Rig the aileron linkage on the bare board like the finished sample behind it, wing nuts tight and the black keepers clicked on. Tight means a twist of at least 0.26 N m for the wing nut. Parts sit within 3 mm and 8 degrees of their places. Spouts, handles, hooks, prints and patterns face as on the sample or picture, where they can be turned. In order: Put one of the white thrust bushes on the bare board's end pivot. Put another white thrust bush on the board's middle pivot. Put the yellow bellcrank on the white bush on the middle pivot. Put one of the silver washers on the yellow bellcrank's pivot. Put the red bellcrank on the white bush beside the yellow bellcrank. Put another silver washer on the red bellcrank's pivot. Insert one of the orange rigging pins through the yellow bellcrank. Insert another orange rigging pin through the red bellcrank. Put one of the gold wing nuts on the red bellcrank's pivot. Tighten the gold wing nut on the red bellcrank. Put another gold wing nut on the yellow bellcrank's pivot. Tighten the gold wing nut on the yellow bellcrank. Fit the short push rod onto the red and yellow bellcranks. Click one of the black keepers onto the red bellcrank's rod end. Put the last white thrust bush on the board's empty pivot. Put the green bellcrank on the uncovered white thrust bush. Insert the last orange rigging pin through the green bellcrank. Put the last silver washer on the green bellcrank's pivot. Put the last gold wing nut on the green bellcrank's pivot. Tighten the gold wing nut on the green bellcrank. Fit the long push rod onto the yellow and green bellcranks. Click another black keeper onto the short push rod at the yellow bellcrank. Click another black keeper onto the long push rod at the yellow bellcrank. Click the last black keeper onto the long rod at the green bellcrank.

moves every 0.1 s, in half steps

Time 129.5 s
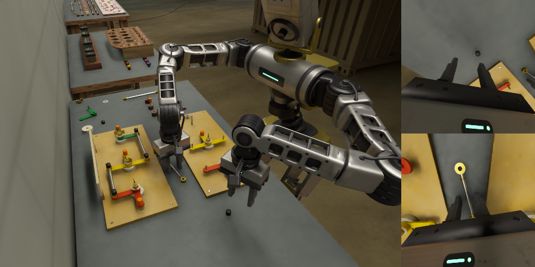C535 R474658423500600500417500445030e471585492 L524639374500600500420500560047e590595348

R500500500500500500470
hold
hold
hold
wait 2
R500486500
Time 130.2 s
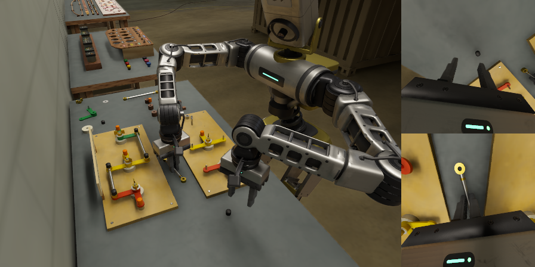C535 R474658423500600500417500445007e471585492 L524639374500600500420500560047e590595348

R500468500
R500444500e502466505
R500428500e504456506
R504430501500502500500
R510446501500504500500
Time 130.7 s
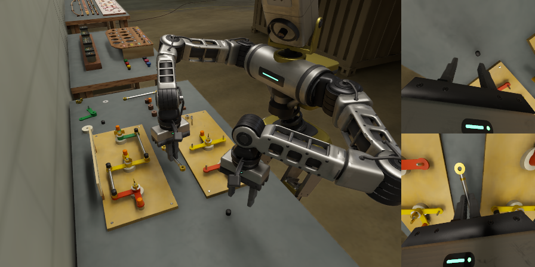C535 R475643423500600500417500445007e471577494 L524639374500600500420500560047e590595348

R531470509500508500500
R553488517500514500500
R574498524500518500500
R582500527501520498500
R568502522501516498500
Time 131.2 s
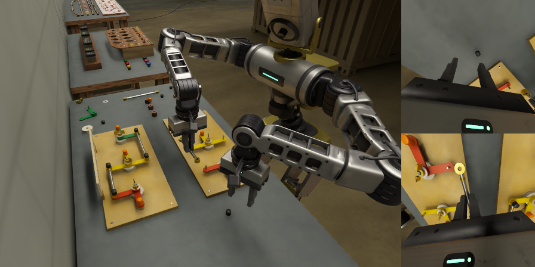C535 R489639427500600500410500456007e472572496 L524639374500600500420500560047e590595348

R546504514500512500500
R523518506
R506530500
R500524500
R500510500
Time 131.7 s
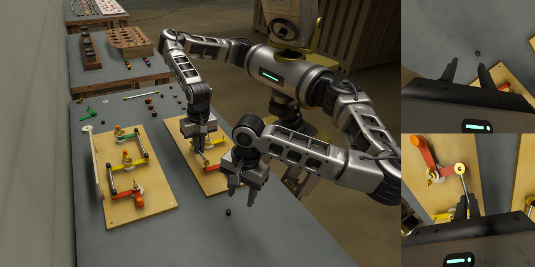C535 R496644429500600500408500461007e471573495 L524639374500600500420500560047e590595348

hold
R500502500
hold
hold
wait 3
R498502499
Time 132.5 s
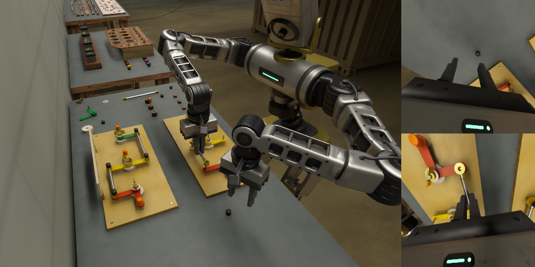C535 R496644429500600500408500461007e471573495 L524639374500600500420500560047e590595348

R497504501
R499506502
R500508500
R500512500
R500516500
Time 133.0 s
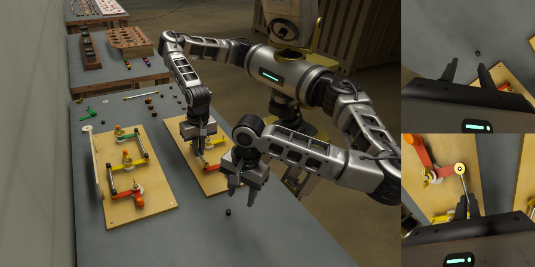C535 R495647429500600500408500461007e471575495 L524639374500600500420500560047e590595348

R500518500
R500520500500498500500
R500514500
hold
hold
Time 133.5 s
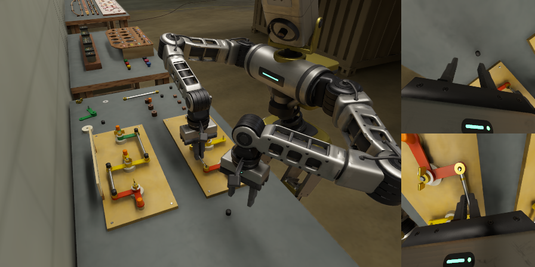C535 R495650429500600500408500460007e471576495 L524639374500600500420500560047e590595348

R500502500500500500515
hold
hold
hold
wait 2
R500486500
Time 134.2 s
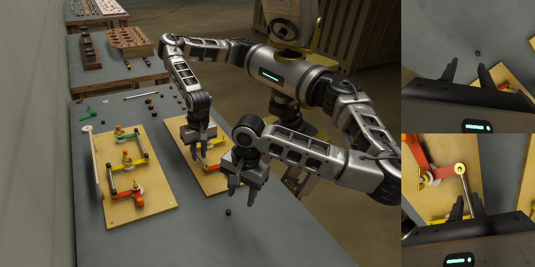C535 R495650429500600500408500460022e471577495 L524639374500600500420500560047e590595348

R500470500e502480505 L497504501500500500482
R497454503e505468510 L488530504
R492448512 L475554510
R478462531 L469558515
R463480550 L470544513
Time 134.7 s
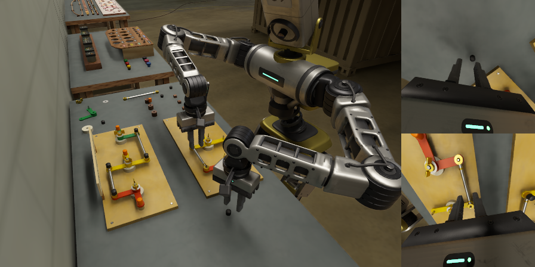C535 R492639434500600500408500460022e471570500 L519650376500600500420500560029e586599349

R449494571 L482526508
R441500583
R436500590
R435500592 L500498500
R437500588
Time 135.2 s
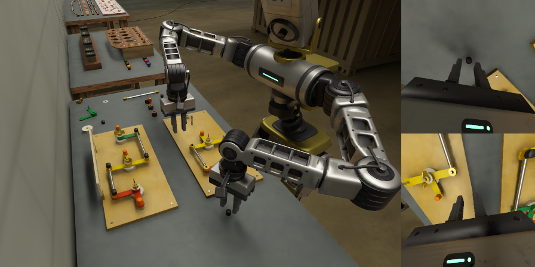C535 R476639457500600499408500460022e468573525 L517652377500600500420500560029e584600349

R441500581e512508585
R456500563e513504564
R471500541
R484502520
hold
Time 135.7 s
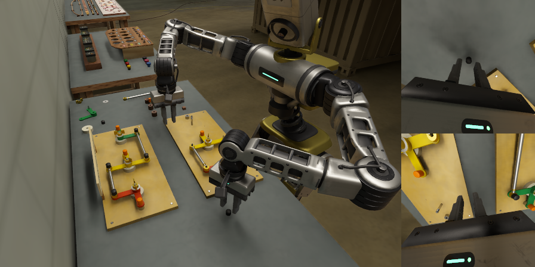C535 R467639469500600500408500460022e471575540 L517651377500600500420500560029e584600349

R500500500 L500500500
hold
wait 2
L499512502
L497524501
L497530501
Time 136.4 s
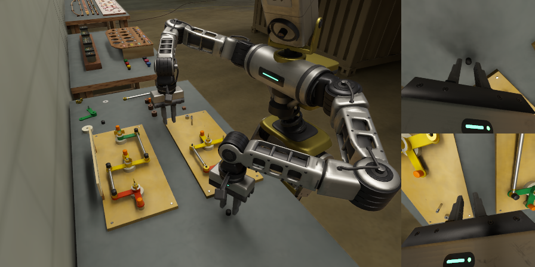C535 R468639469500600500408500460022e471575540 L517654377500600500420500560029e584601350

L500526500
L500516500
hold
hold
L500500500499500502477
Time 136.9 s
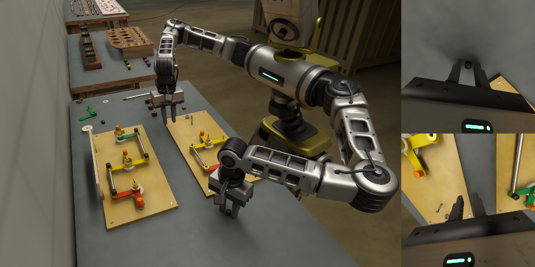C535 R468639469500600500408500460022e471575540 L517658377500600500420500560029e584603350

hold
L500500500500500500500
Le498494499
hold
hold
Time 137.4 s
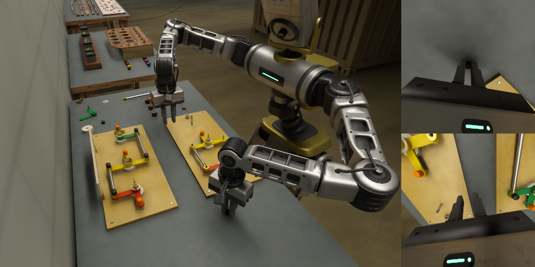C535 R468639469500600500408500460022e471575540 L517658377500600500420500560014e584602350

hold
L502486501
L500468500
L497446508
L493432519
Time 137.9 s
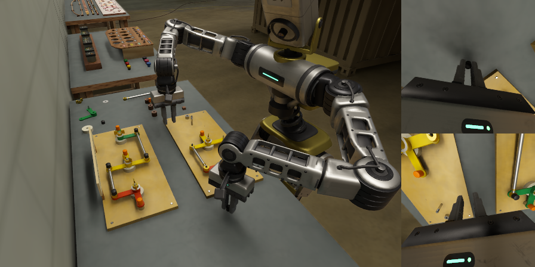C535 R468639469500600500408500460022e471575540 L517651377500600500420500560014e583600350

L482438545
L471456568
L465480587
L461494599
L459500602e414494537
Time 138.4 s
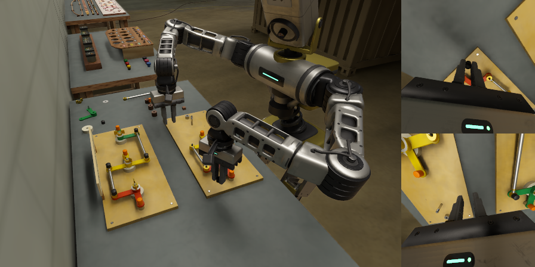C535 R468639469500600500408500460022e471575540 L511641393500600500420500560014e567597354

L461502597e419496543
L468508578e438502537
L477514558
L487512531
L493508513
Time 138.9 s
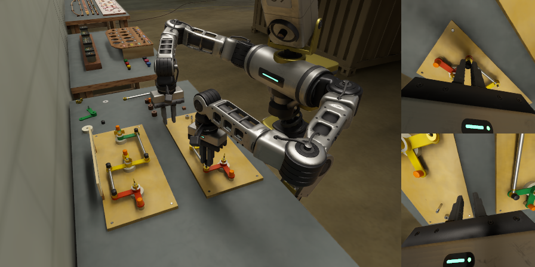C535 R468639469500600500408500460022e471575540 L502643414500600500420500560014e552597363

L499506502
hold
hold
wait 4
L500502500
hold
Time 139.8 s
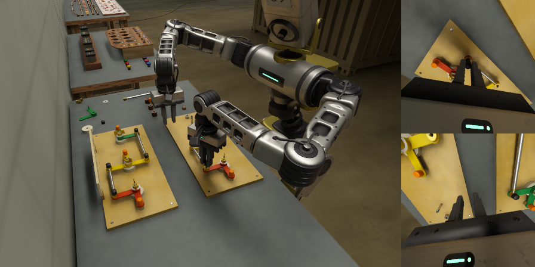C535 R468639469500600500408500460022e471575540 L502644415500600500420500560014e552598363

L502506501
L502508501
L500512500
L498514499
L500512500
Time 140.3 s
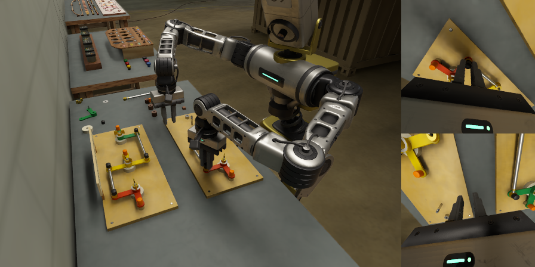C535 R468639469500600500408500460022e471575540 L502647415500600500420500560014e552599363

L499508502
hold
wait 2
L500514500
L500522500
L500530500
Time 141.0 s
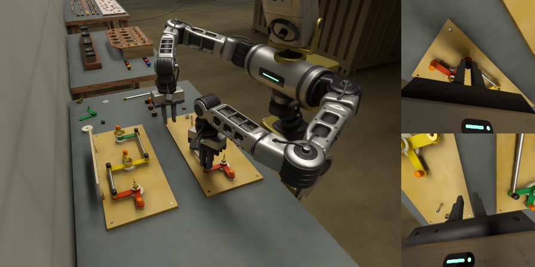C535 R468639469500600500408500460022e471575540 L502647415499600500420499560014e552599363

L500538500
L500542500
L500544500
L500538500
L500530500
L500520500
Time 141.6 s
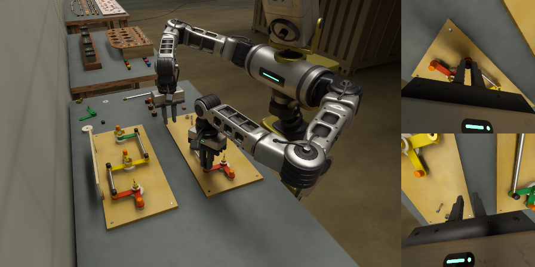C535 R468639469500600500408500460022e471575540 L502647415499600500420499560014e552600363

L500510500
L500508500
hold
hold
hold
L500500500
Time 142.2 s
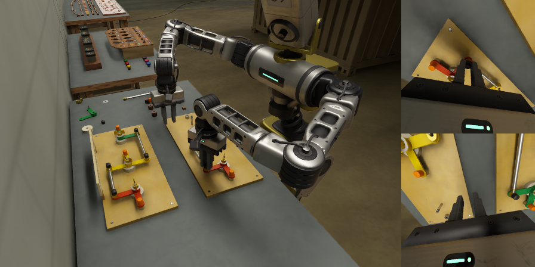C535 R468639469500600500408500460022e471575540 L502647415500600500420500560014e552600363

L500496500
L500494500
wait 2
L500498500
L500500500500500500514
hold
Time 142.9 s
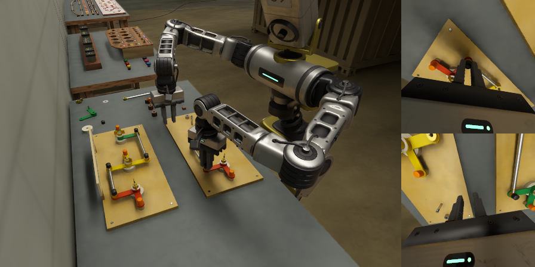C535 R468639469500600500408500460022e471575540 L502647415499600500420500560019e552599363

hold
hold
hold
hold
R496486501498506499500 L500488500
R489470502496510499500 L500472500
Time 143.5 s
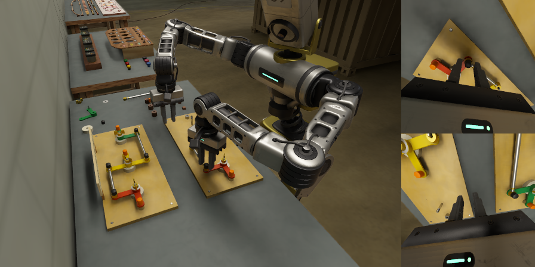C535 R467637469500600499407500463022e471575541 L502645415500600500420500560028e552599363

R477448505494518498500 L501452492
R466436505492528497500 L503442480
R460446505491534497500 L503454455
R457468506488536498500e508492518 L507476428
R457486508488536498500 L508492405
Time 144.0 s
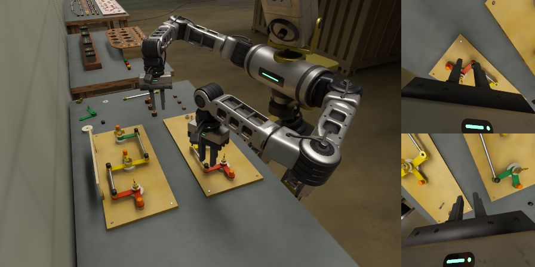C535 R457625470501599490401500489022e474572545 L503635403499600500420500560028e557593360

R457496506489536500500 L510498393
R457502508489536500500 L511502387
R456502505489536500500 L511500387
R455500507489536502500 L510500389
R457500506488536504500 L510500389
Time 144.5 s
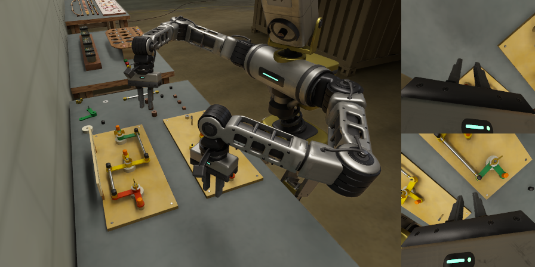C535 R446625472495598480403500523022e475574549 L506635373500600500420499560028e572593352

R457500506488536504500 L510500389
R457500506488536504500 L510500389
R457500508490536505500 L508500395
R457502508490538505500 L509500403
R457502506489538507500 L507500428
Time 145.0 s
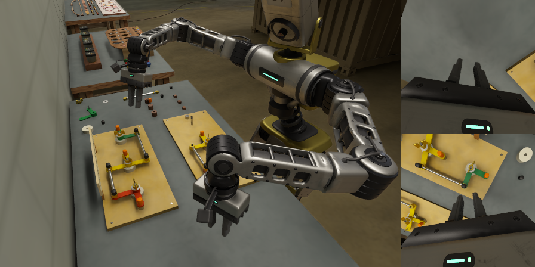C535 R435625474485595474414500551022e476576553 L508635348500600501420499560028e579593350

R457500506491536507500e503496503 L504500453
R455500507491536507500 L502500477
R456498505490536509500
R457500506492536510500
R459500507492536510500
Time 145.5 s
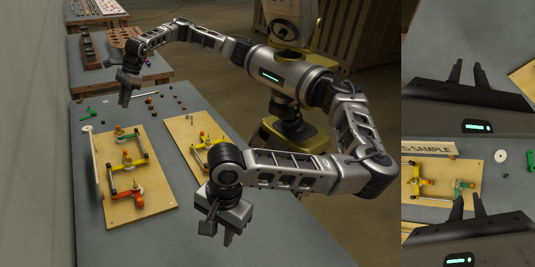C535 R423625476467591475439500579022e476576553 L508635341499600500420500560028e579593350

R462500506495532509500
R466500505495526507500
R478500503496518505500
R489500502499510504500
hold
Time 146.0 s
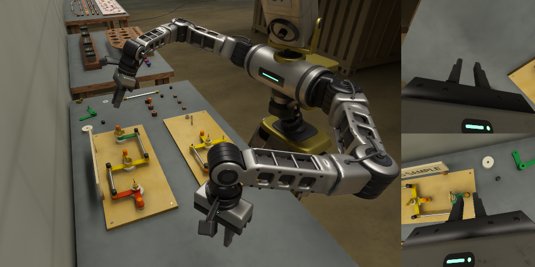C535 R416625477458588478454500589022e475576551 L508635341499600500420500560028e579593350

hold
hold
B495500500
B484500500
B472500500
B469500500
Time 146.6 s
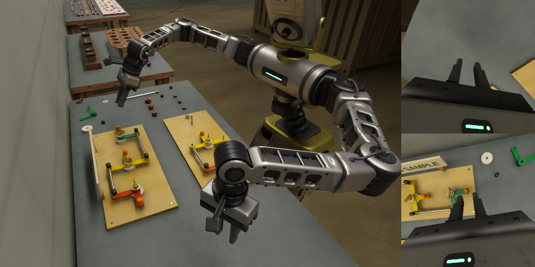C535 R421625480458588479454500589022e481576554 L513635344500600500420500560028e584593353

B478500500
B492500502
L494504498501498498500 B501500508
B503500517
L500500500500500500500 B501500526
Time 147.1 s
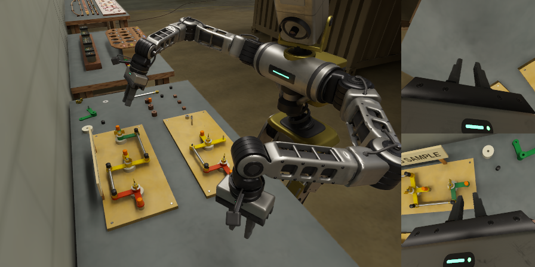C535 R426625479459588477452500588022e483576554 L521635346500600500418500558028e591592356

R501498498 L504498499 B500500535
R501500498 B500500544
L503500499 B500500552
R501500498 B500500558
B500500564
